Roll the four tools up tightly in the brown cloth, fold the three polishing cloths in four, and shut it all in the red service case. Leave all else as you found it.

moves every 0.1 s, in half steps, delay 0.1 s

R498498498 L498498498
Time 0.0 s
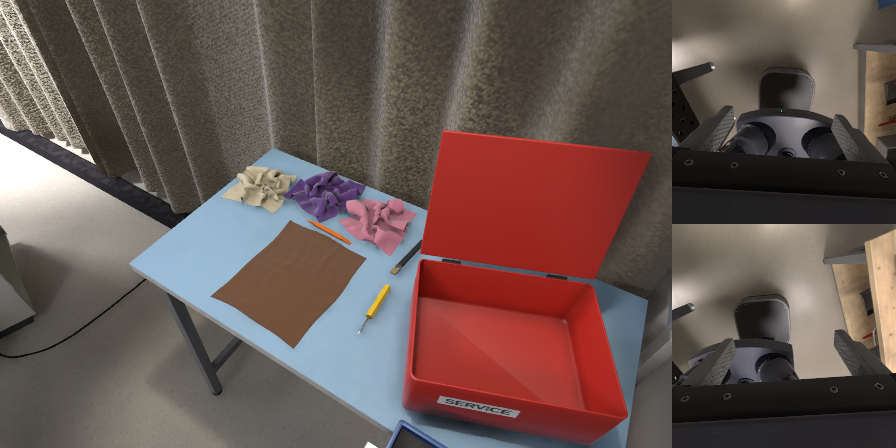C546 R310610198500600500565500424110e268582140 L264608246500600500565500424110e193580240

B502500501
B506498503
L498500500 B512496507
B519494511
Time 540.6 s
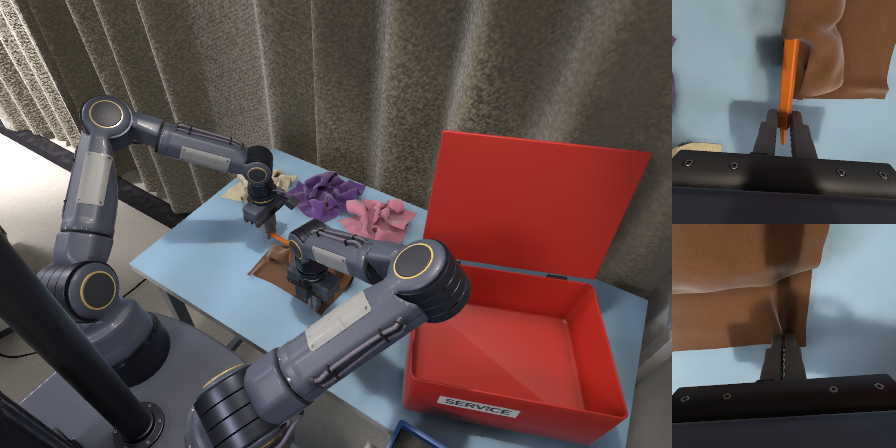C546 R490716392500600500583500445002e534620340 L457711446501600500445500417014e385621439

L490498504
L489498504
L489498506
L489498506
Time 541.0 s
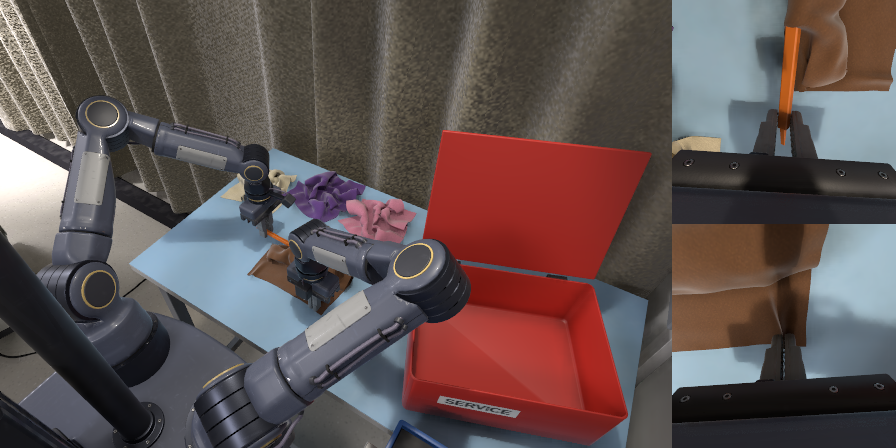C546 R490716392500600500583500445002e534620340 L455711447501600500445500417014e383622439

L489498506
L489498504
L489498504
L489498504
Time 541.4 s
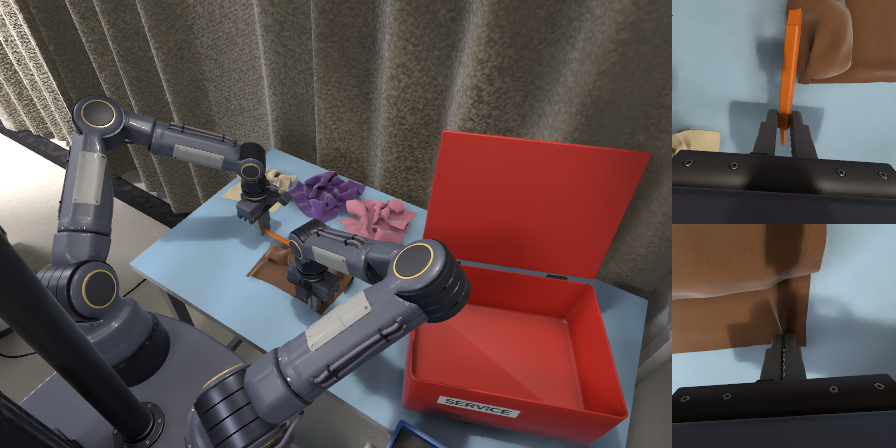C546 R490716392500600500583500445002e534620340 L453711448501600500445500417014e381621439

L489498506
L489498506
L491498506
L489498506
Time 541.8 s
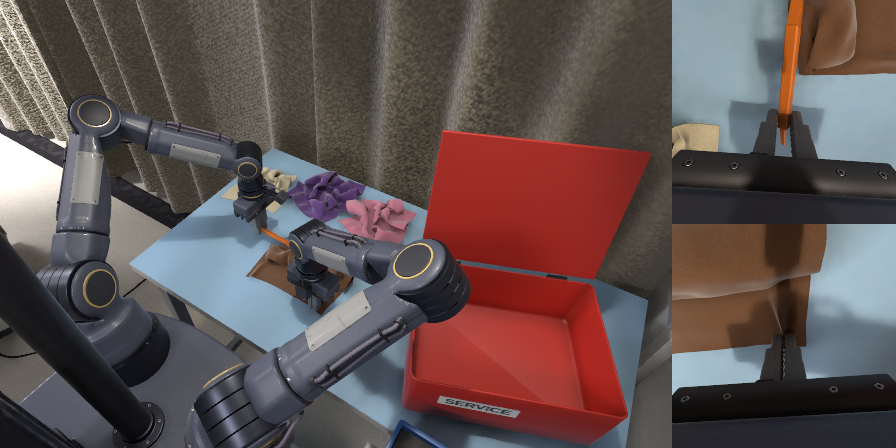C546 R490716392500600500583500445002e534620340 L451711450501600500445500417014e379621439

L489498506
L489498504
L490500504
L489500504
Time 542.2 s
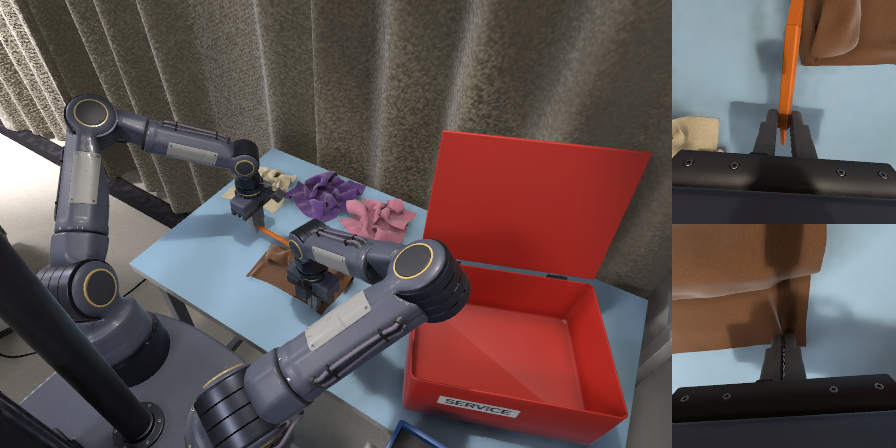C546 R490716392500600500583500445002e534620340 L449711451501600500445500417014e378621438

L489498506
L489498506
L491498506
L489498504
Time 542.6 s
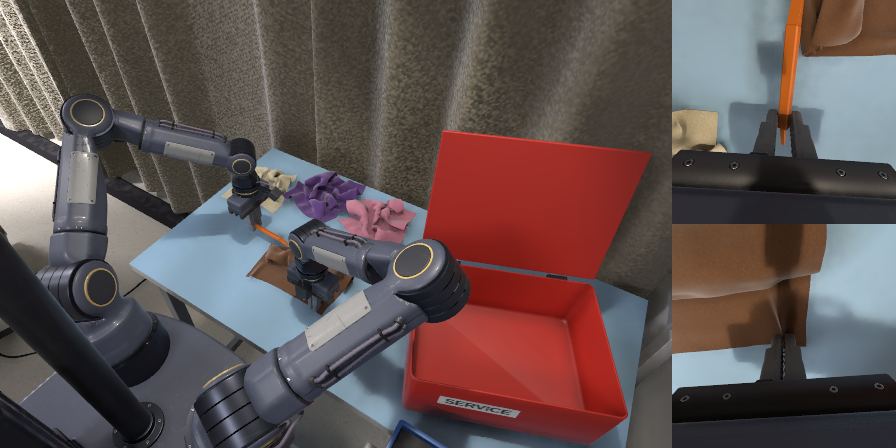C546 R490716392500600500583500445002e534620340 L447711452501600500445500417014e376620438

L489498504
L490498504
L494498503
hold
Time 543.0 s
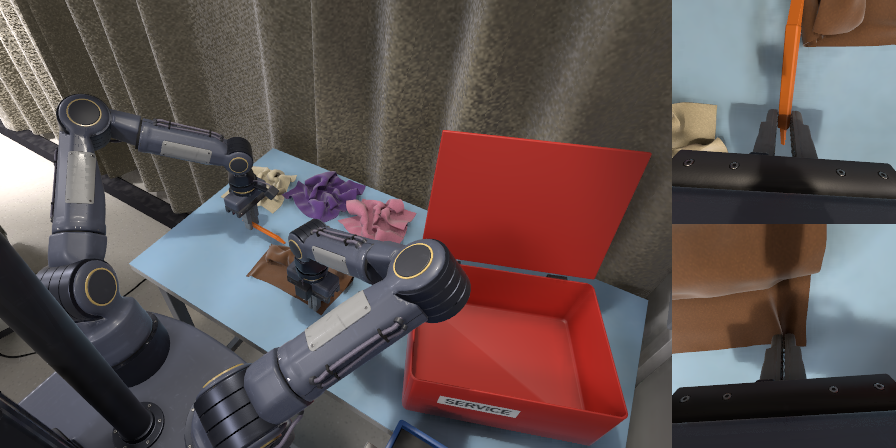C546 R490716392500600500583500445002e534620340 L445711454501600500445500417014e375620438

hold
hold
L492498501
L485498507502500500500
L474498513
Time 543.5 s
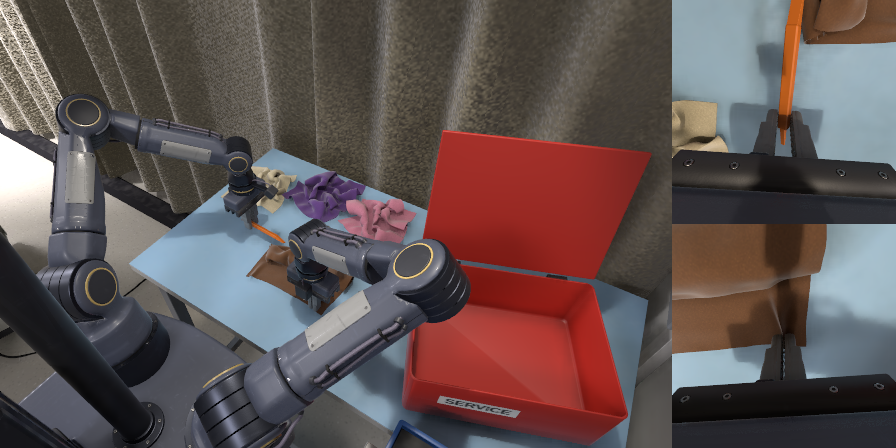C546 R490716392500600500583500445002e534620340 L444711454501600500445500417014e373620437

L464500516e473504499
L455500522
L453500524
L461504521500502502500
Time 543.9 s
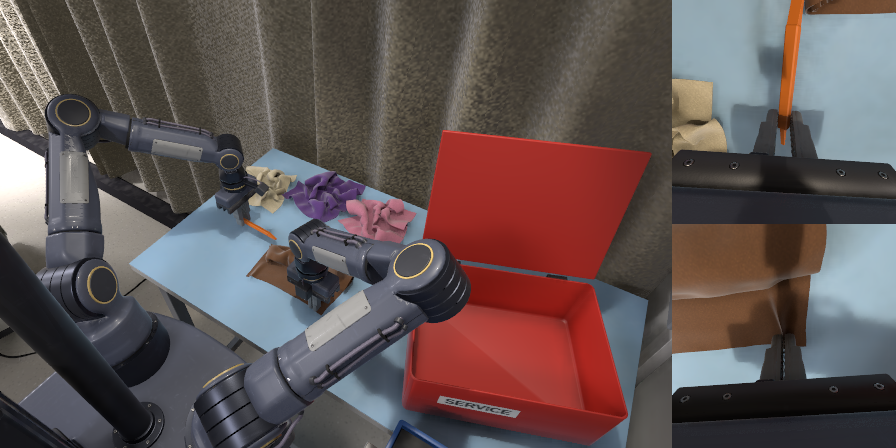C546 R490716392500600500583500445002e534620340 L436711459501600500445501417014e367619436

L468508514
L475514508
L483514505
L490512502
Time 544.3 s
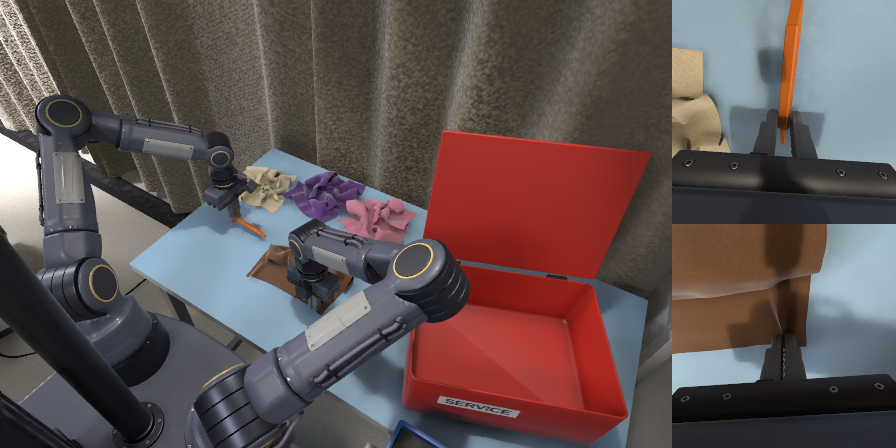C546 R490716392500600500583500445002e534620340 L430713462500600500444500417014e364620436

L494508501
hold
hold
hold
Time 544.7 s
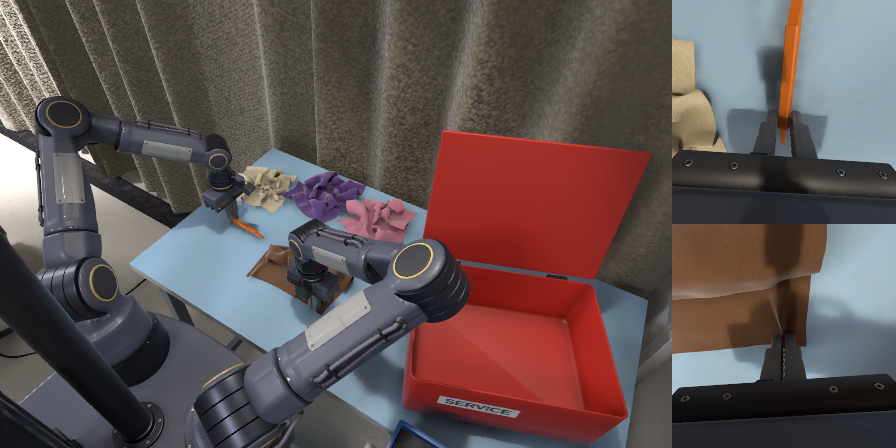C546 R490716392500600500583500445002e534620340 L429715462500600500444500417014e364621436

hold
hold
hold
L502498498
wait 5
L498502498
hold
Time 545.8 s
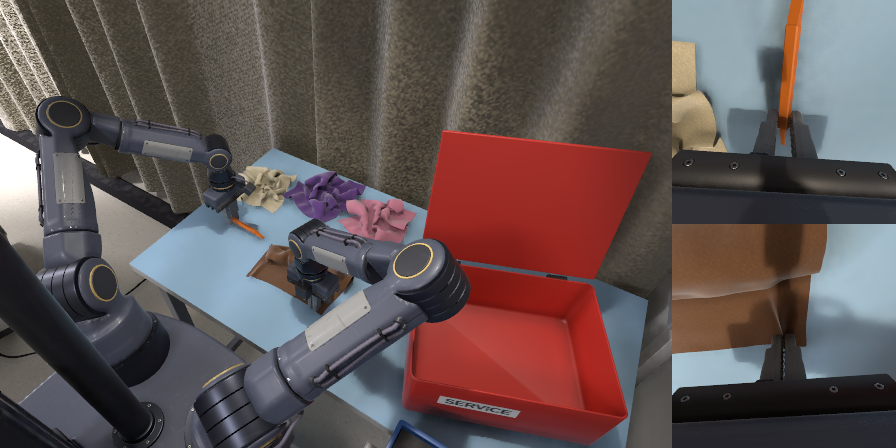C546 R490716392500600500583500445002e534620340 L429715462500600500444500417014e364621436

L498504498
L500504498
L499506496
L499504496
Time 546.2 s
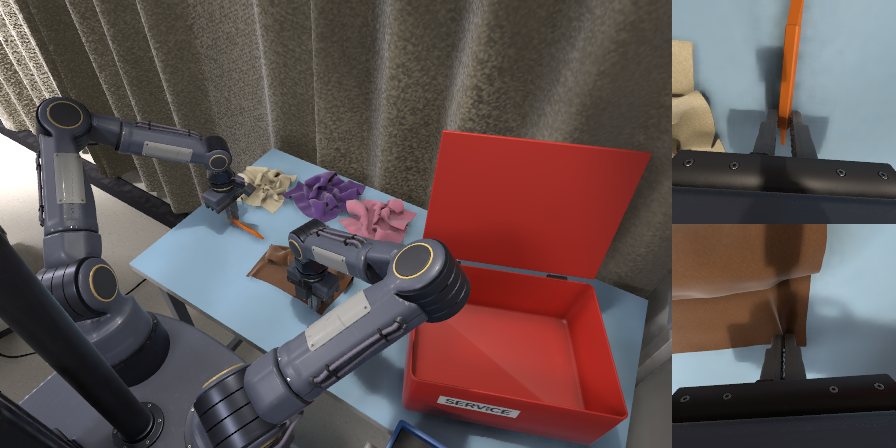C546 R490716392500600500583500445002e534620340 L429716462500600500444500417014e364621437

L500502498500498498500
L500502500
L500502500500500500500
L500500498
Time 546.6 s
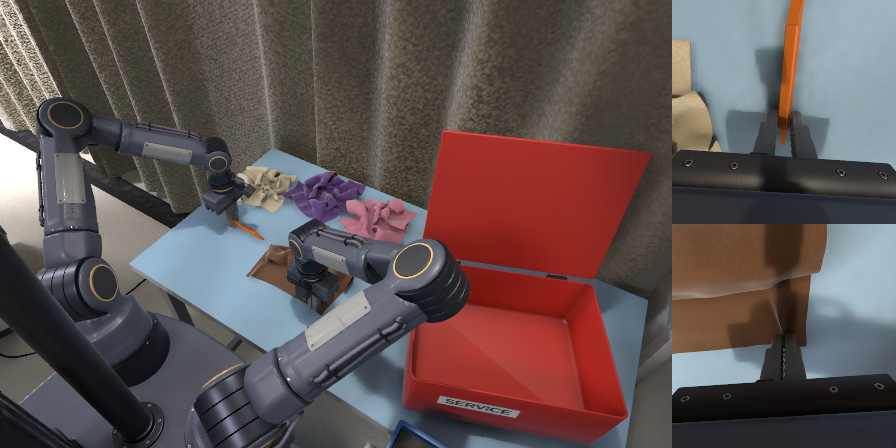C546 R490716392500600500583500445002e534620340 L429717462501600500445500417014e364622437

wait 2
L500498498500500500514
L500496498
L500490498
L500482498
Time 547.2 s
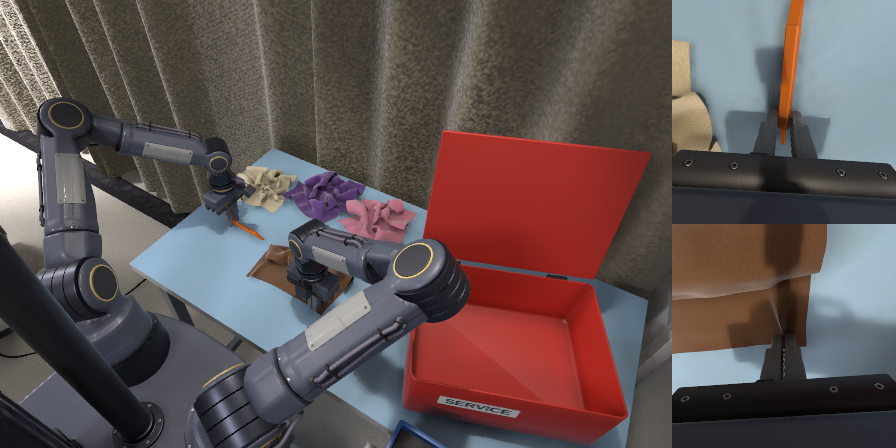C546 R490716392500600500583500445002e534620340 L429717462500600500445500417014e364621437

L500472498
L499468496500498502500
L503470491500492500500
L505476483500486500500e501490492
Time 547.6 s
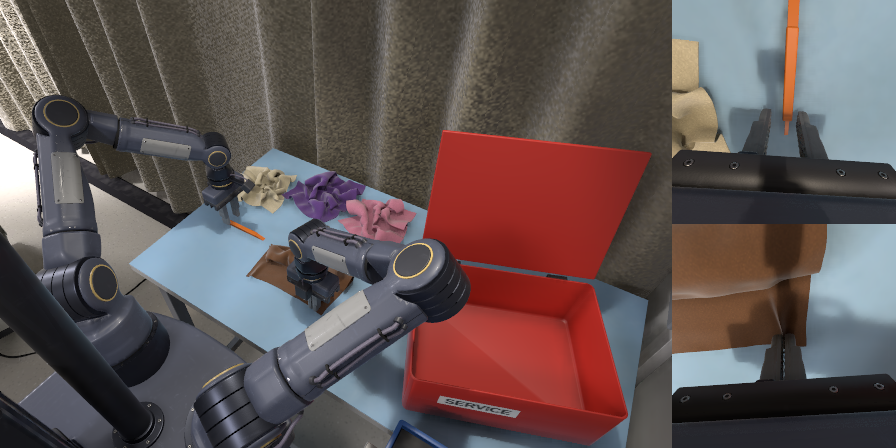C546 R490716392500600500583500445002e534620340 L429712462500600500445500417028e364619435

L510484474500476500500e505490493
L513492467500470500500e511488494
L516496463500466500500e515484493
L515498461500464500500e517486495
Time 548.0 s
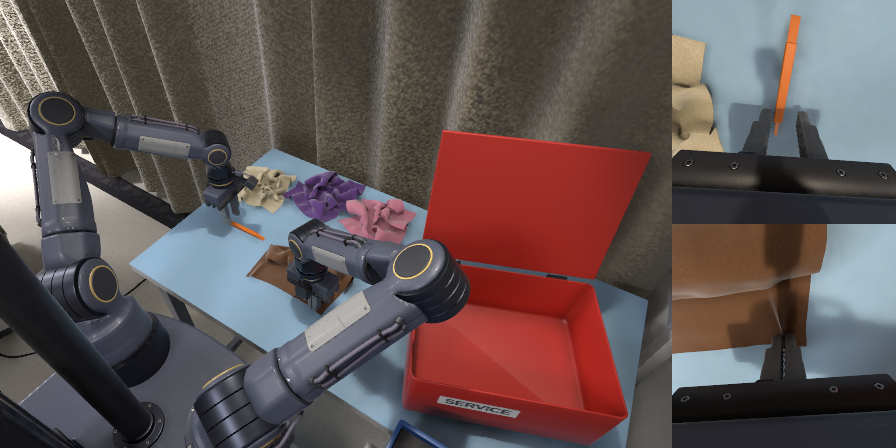C546 R490716392500600500583500445002e534620340 L431709458500600500458500409028e365616433

L517498460500462500500e517486495
L515498461500462500500
L515500459500462500500
L517498460500464500500
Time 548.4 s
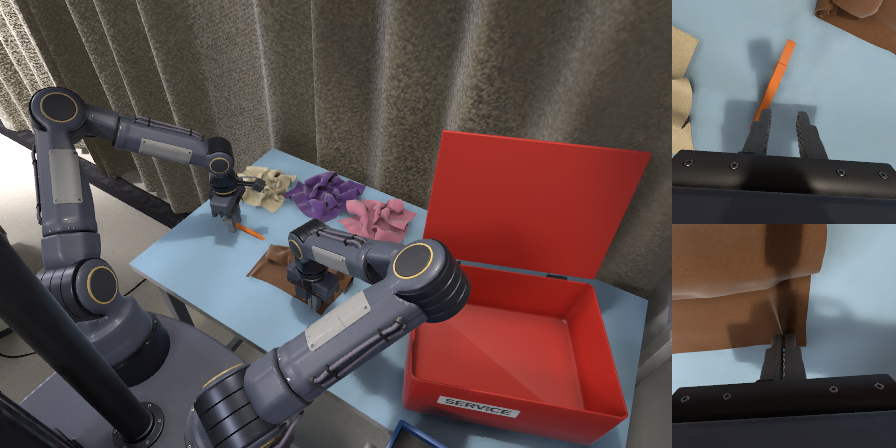C546 R490716392500600500583500445002e534620340 L435709449500600500487500401028e369612431

L517498460500464500500
L515498461500464500500
L515498461500464500500
L515498461500462500500
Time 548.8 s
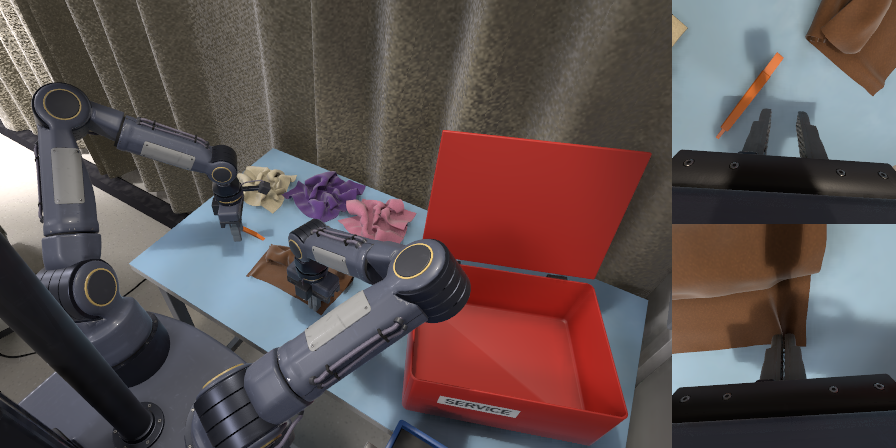C546 R490716392500600500583500445002e534620340 L439709441500600500513500401028e373609429

L516498463500462500500
L515500461500462500500e520494497
L515500461500464498500
L517498458500464498500
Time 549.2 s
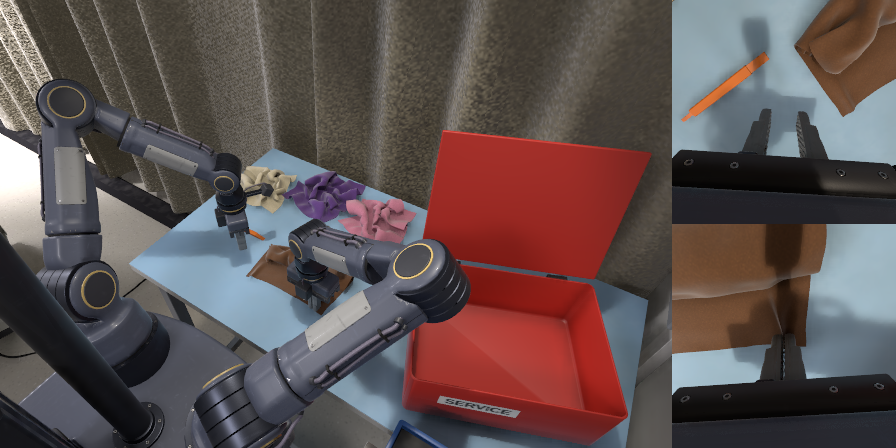C546 R490716392500600500583500445002e534620340 L442709433500600500539500408028e377607428

L515498461500464500500
L515498461500462500500
L515498461500462500500
L517498460500462500500
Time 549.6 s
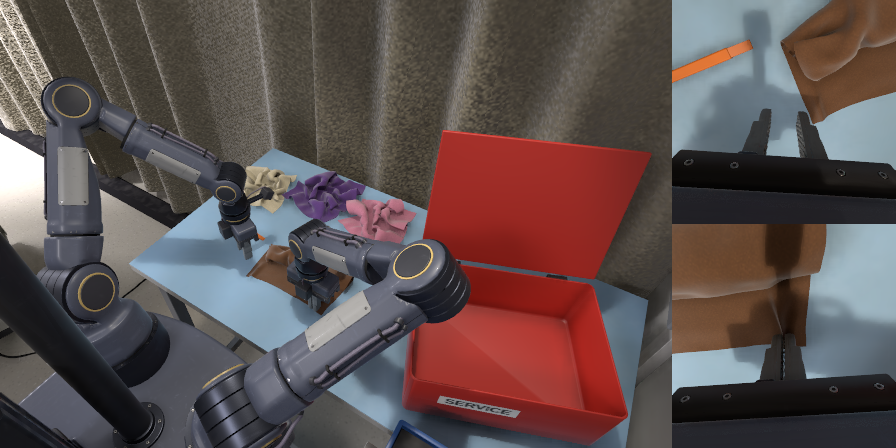C546 R490716392500600500583500445002e534620340 L445709426500600500562500421028e383604426

L515498461500464500500
L515500461500464500500
L514498463500464500500
L515498467500468500500
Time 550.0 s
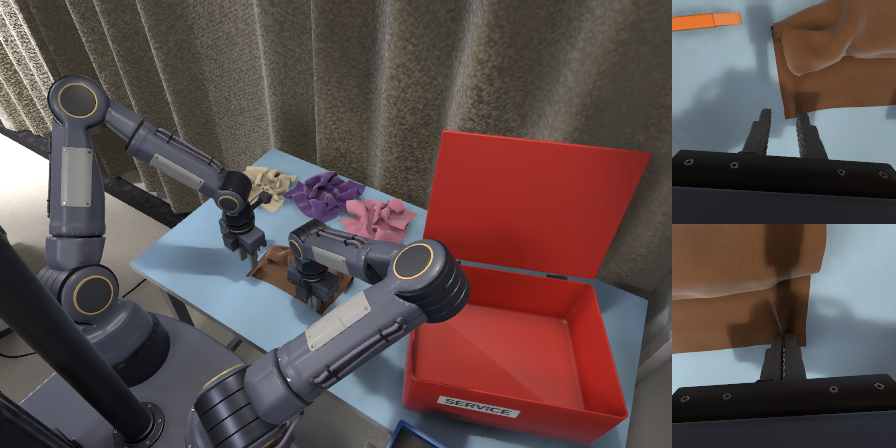C546 R490716392500600500583500445002e534620340 L449709418500600500580501440028e388602423

L510498474500476498500e514498498
L505500481500484498500e508502501
hold
L501500496500498500500
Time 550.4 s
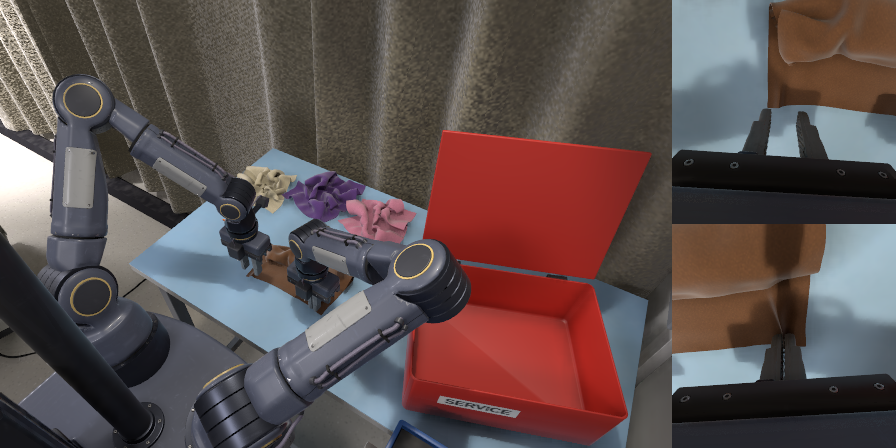C546 R490716392500600500583500445002e534620340 L451709413500600500588500453028e390601422

L500498500
hold
L498500500500500500496
L496504501
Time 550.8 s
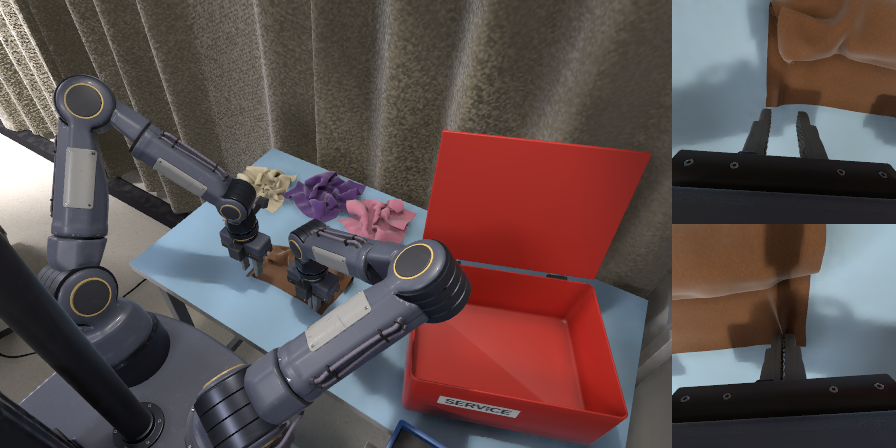C546 R490716392500600500583500445002e534620340 L451709413500600500589500454028e390601422

L496510503500500500494
L495516507
L493522509
L493524507
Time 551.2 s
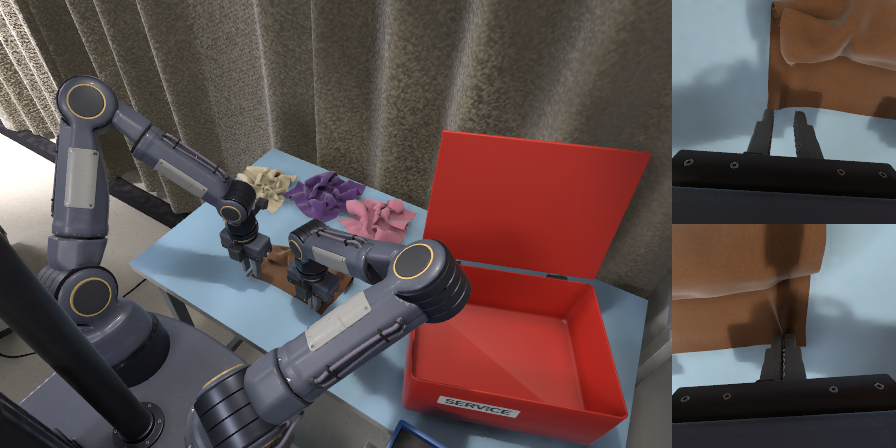C546 R490716392500600500583500445002e534620340 L451711414500600500589500454022e391603424

L494522503
L498516500
L500510498
hold
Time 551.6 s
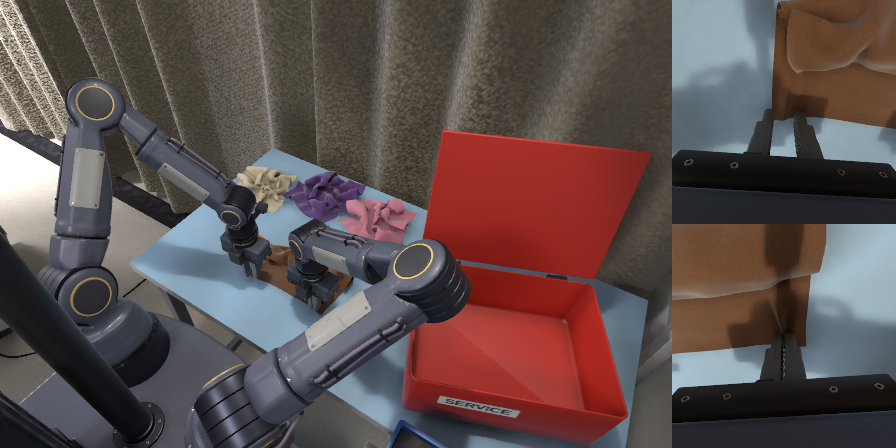C546 R490716392500600500583500445002e534620340 L450715415500600500589500454022e393604425

hold
hold
L498500500
L498502500
hold
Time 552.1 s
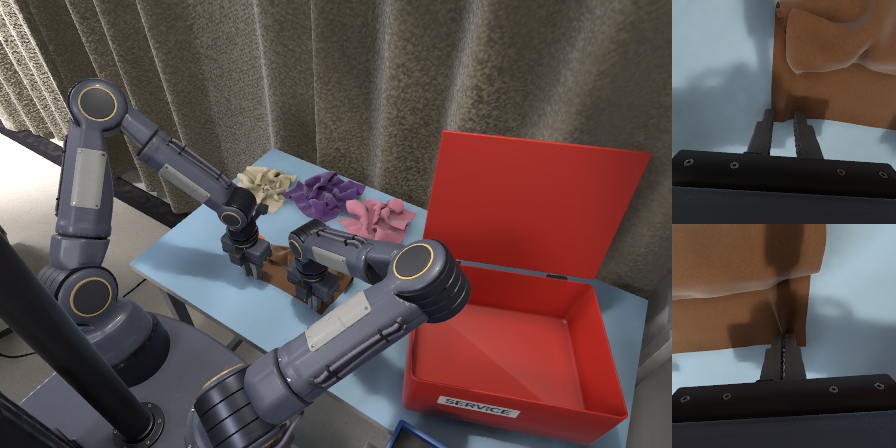C546 R490716392500600500583500445002e534620340 L450716415500600500589500453022e393604425

L500504498
L500504498
L500504498
L498504498500500500496
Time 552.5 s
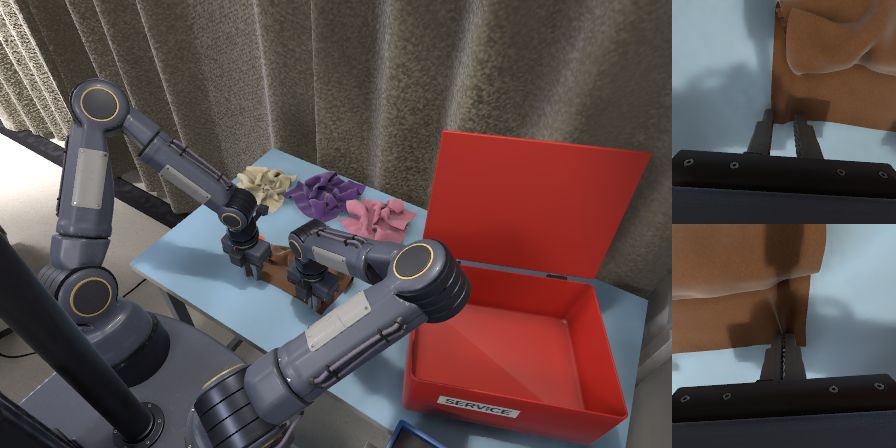C546 R490716392500600500583500445002e534620340 L450717415500600500589500453022e394605426

hold
hold
L498502498
hold
hold
L498504498
hold
L498502498
hold
hold
L498504498
hold
hold
L498502498
hold
hold
L498504498
hold
hold
L498502498
hold
hold
L498504498
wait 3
L498502498
hold
hold
L498504498
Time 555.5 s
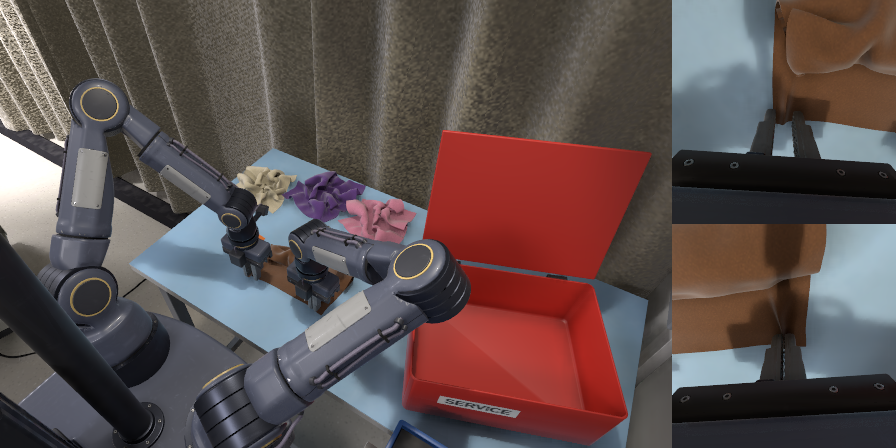C546 R490716392500600500583500445002e534620340 L450717415500600500588500453018e394605426

hold
hold
L498502498
hold
L498504498
hold
hold
L498502498
hold
L498504498
hold
hold
L498502498
hold
L498504498
hold
hold
L498502498
hold
L498504498500500500495
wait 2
L498502498
hold
L498504498
L498504498500500500496
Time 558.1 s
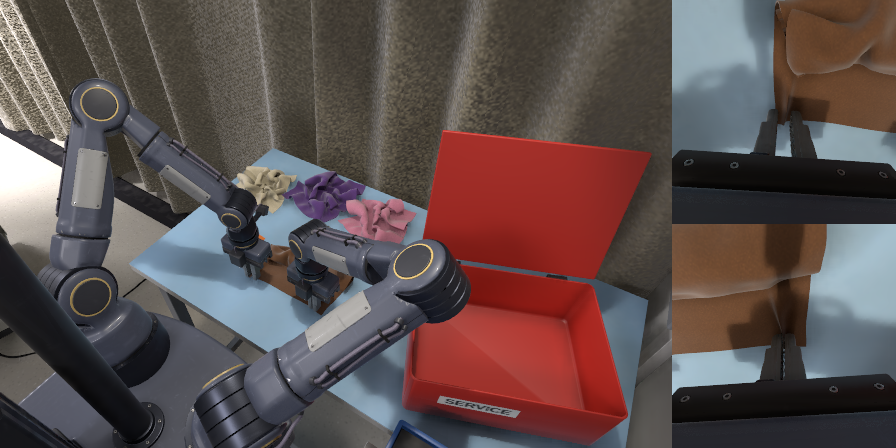C546 R490716392500600500583500445002e534620340 L450717415500600500588500453013e394605425

hold
hold
hold
L498502498500500502497
hold
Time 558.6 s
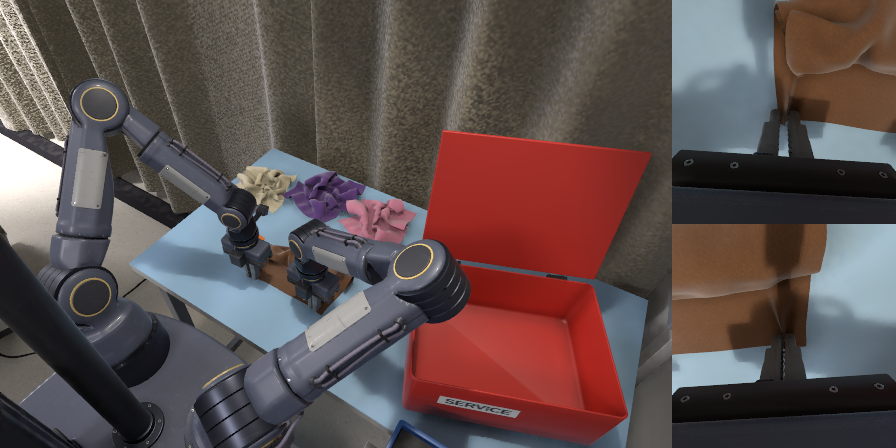C546 R490716392499600500583500445002e534620340 L450717415501600500588500453003e394605425

L496504499500500502504
hold
L496502499500500500497
hold
L496504499
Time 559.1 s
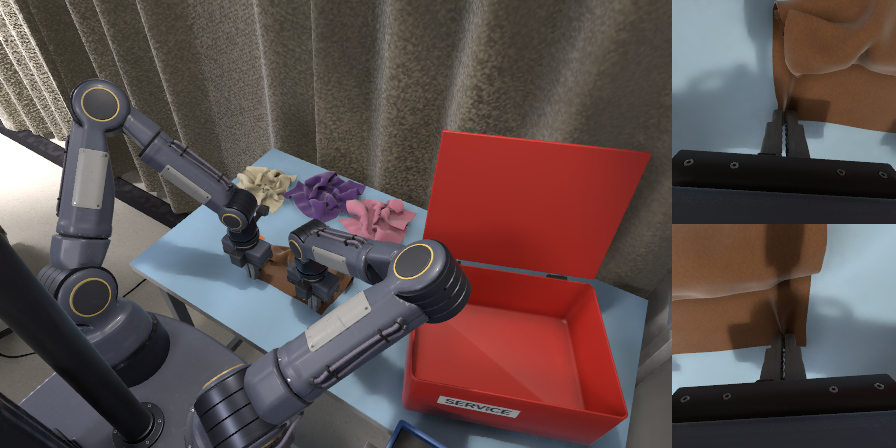C546 R490716392499600500583500445002e534620340 L450717415500600500588500453003e394605425

hold
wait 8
R500496498 L496500501
R500494500 L496496501498502502500
R498490502 L499490504498506502500
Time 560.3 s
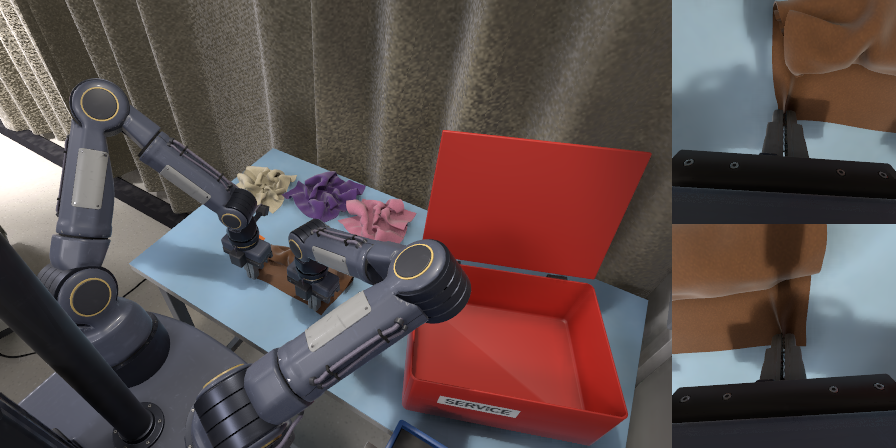C546 R490716392499600500583500445002e534620340 L450717415500600500588500452002e394605425

R498484502500502498500 L499484506500508500500
R501478504502502498500 L501476508502510500500
R503476506504500497500 L504472510504510499500
R506474511507500495500 L508468513508508497500
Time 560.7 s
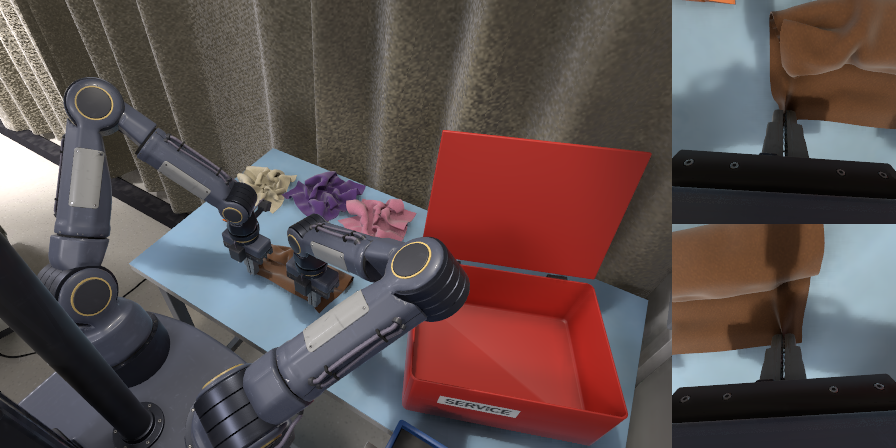C546 R490712393501600501583500444002e533618339 L451712417500600501585500447002e391603425

R508472513509500492500e494486489 L509468517509504494500
R509468517511500492500e494484487 L512464520513502492500
R511468518513500492500e491480485 L514464522513502492500
R514468520514500489500e489478486 L516464524515502491500
